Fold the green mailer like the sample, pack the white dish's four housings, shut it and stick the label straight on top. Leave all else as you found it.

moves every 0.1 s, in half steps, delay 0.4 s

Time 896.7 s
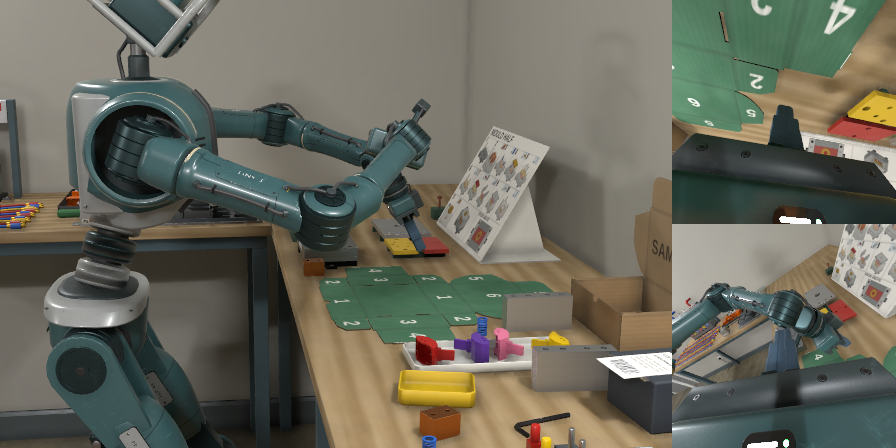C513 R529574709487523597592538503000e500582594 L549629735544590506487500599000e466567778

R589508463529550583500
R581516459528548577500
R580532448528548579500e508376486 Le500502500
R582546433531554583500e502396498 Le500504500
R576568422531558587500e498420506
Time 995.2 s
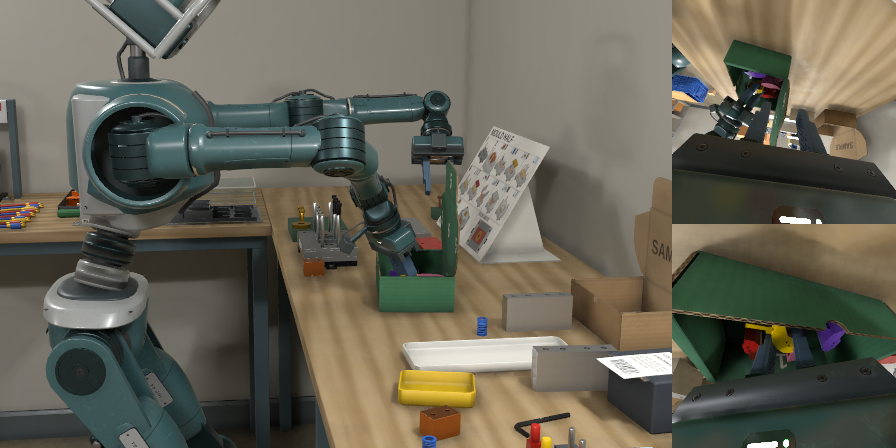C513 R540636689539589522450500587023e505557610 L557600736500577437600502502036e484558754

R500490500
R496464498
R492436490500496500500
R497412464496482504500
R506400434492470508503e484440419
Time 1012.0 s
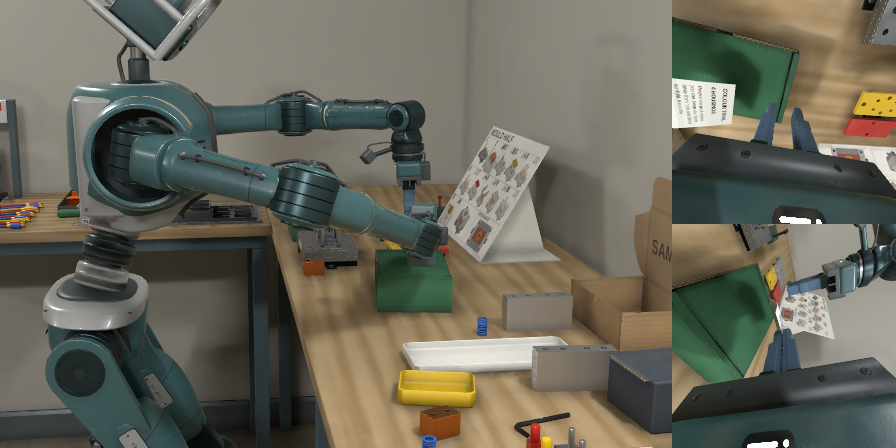C513 R544608679508521597501402521000e495569571 L541611718505600500502500600022e478560765

hold
hold
hold
R504522498
R506546496 L500500496
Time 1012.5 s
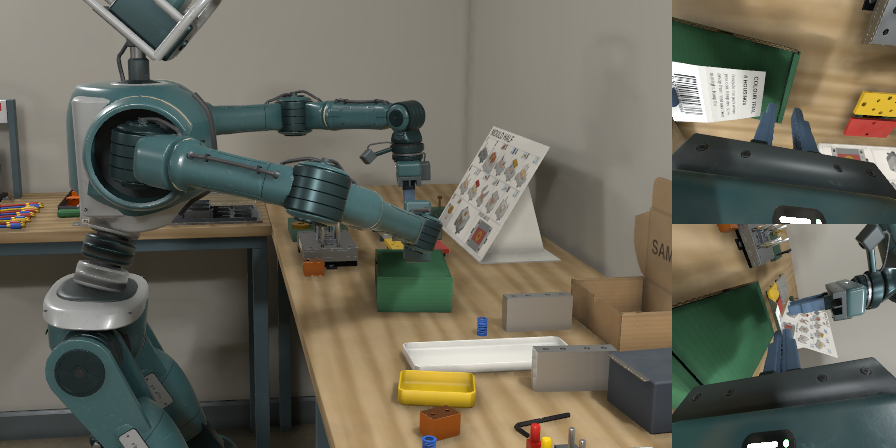C513 R541608687501521598500402521000e498569578 L541611718505600500502500600022e478560765

R504552492 L503508474
R502544486 L506516448
R500538486 L504530432
R500530488 L502542432
R500516494 L502550450
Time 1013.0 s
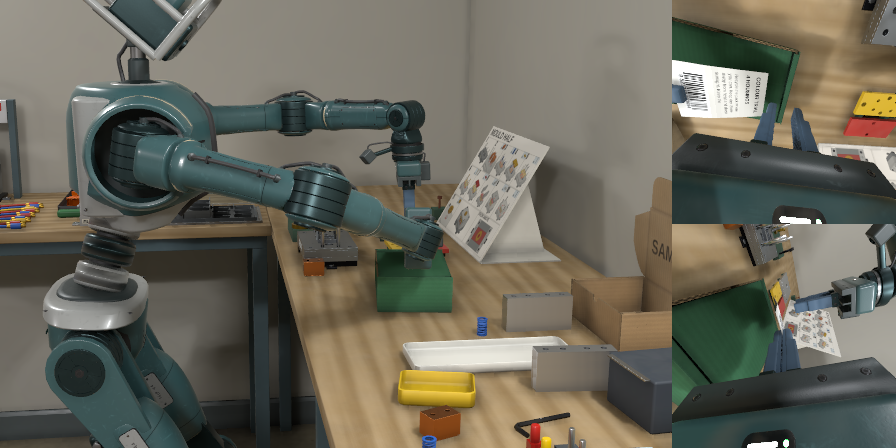C513 R541613687501521598500402521000e498572579 L541611718505600500502500600022e478560765

L501552470e507518482
L498546488
R500498500500500500512 L500532496
R500494500 L500518500
R500490496 L500514502
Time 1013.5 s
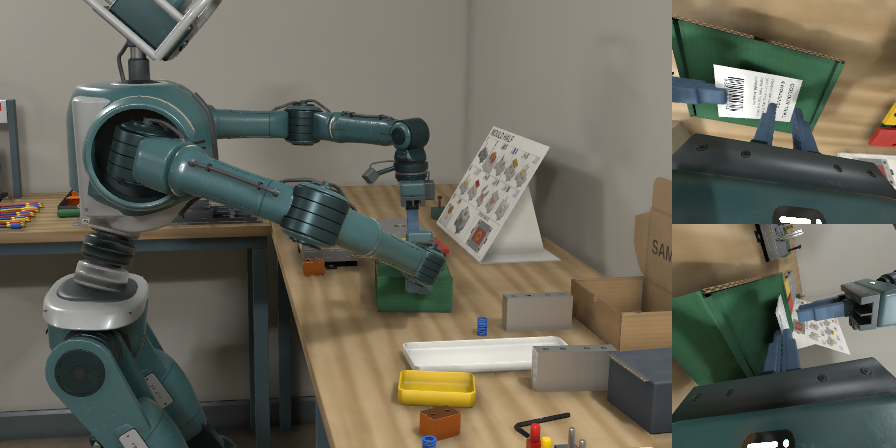C513 R542622684501521598500402521000e497578579 L542620703505600500502500600022e484564755

R501494482
R501496470
R501496452
R500494440 L500508502
R496484428500500500503 L500490500
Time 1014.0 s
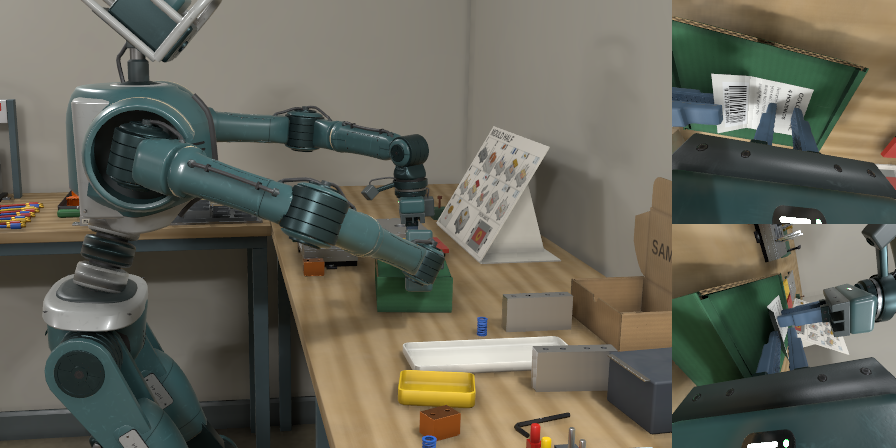C513 R541621684501521598499402521012e497577578 L542626701505600499502500600022e484567754

R486474424500500500518 L500470490
R472460425 L499464452
R464454433 L499478418
R475470459 L498506426
L501526458
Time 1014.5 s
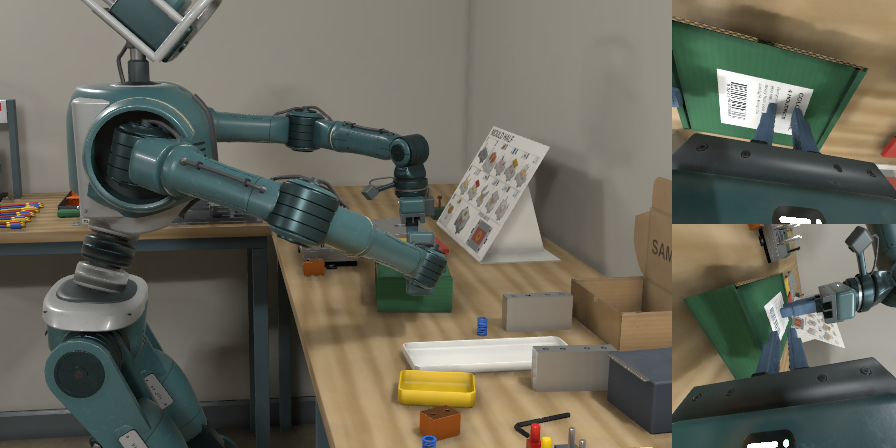C513 R541619670502521598500402521015e492574568 L542626701505600500502500600022e484566753

L500532484
L500526496
L500516498
R500500500 L500504500
L500480502e500484504
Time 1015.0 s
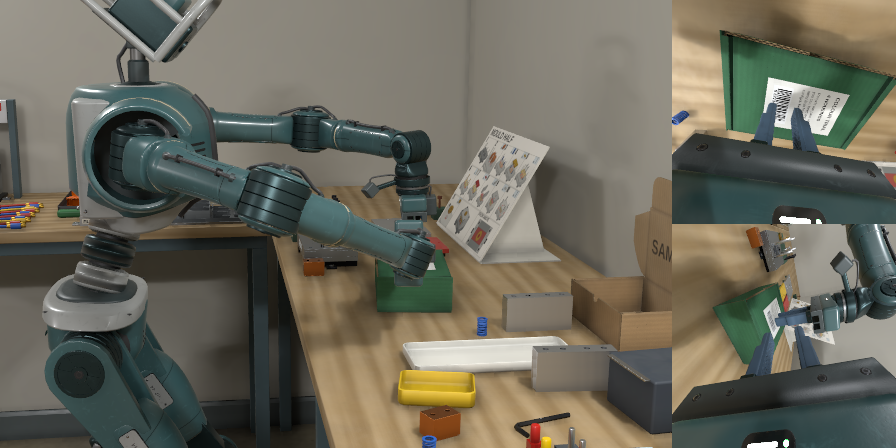C513 R535611656502521598500402521030e484568556 L541624686505600500502500600022e488566743

L500448510e500470510
L501422532e495458526
L500418556e489460544
L501428582e480464555
L501444590e472474563
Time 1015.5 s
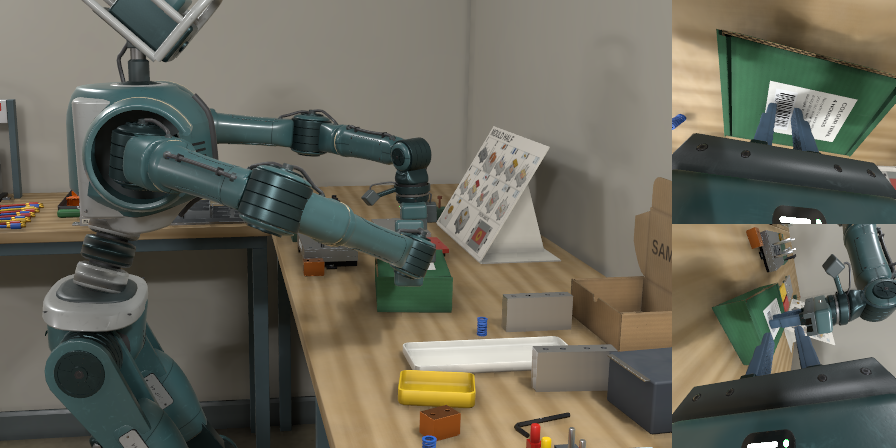C513 R535611657501521598500402521030e484568556 L541625686505600500502500600022e488567742

L500470560
L499490520
hold
hold
hold
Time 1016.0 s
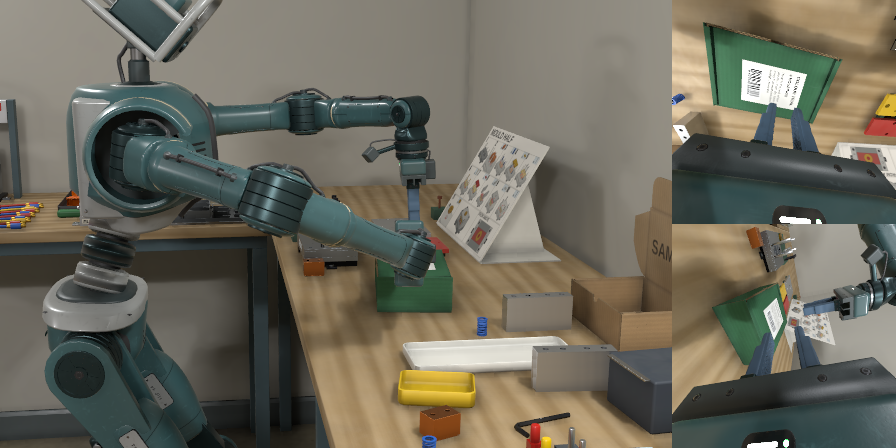C513 R535611657501521598500402521030e484568556 L542606702505600500502500600022e484557754

hold
hold
hold
hold
hold
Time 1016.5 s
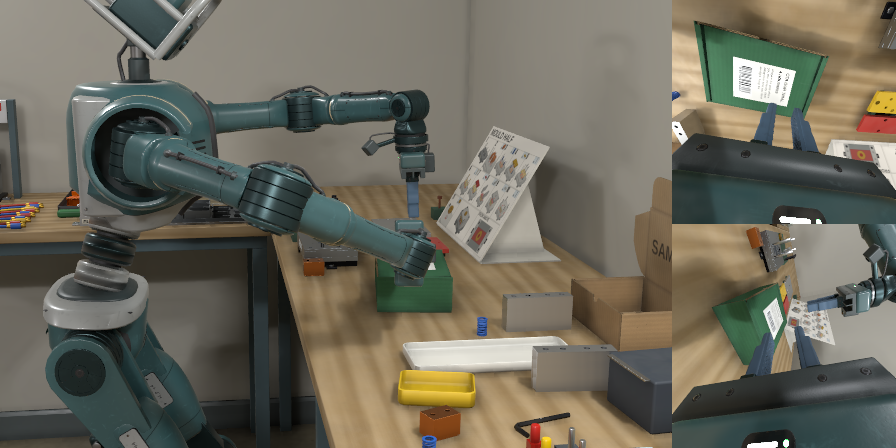C513 R535611657501521598500402521030e484568556 L542605705505600500502500600022e483557756

hold
hold
hold
hold
hold
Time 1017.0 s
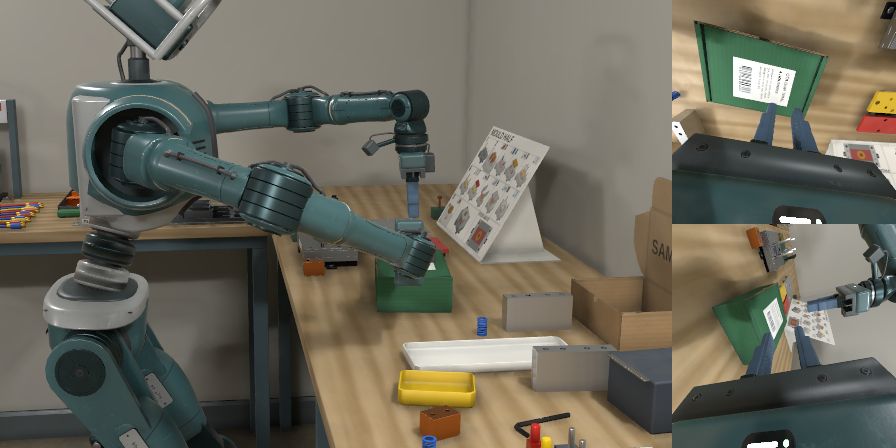C513 R535611657501521598500402521030e484568556 L542605705505600500502500600022e483557756

done
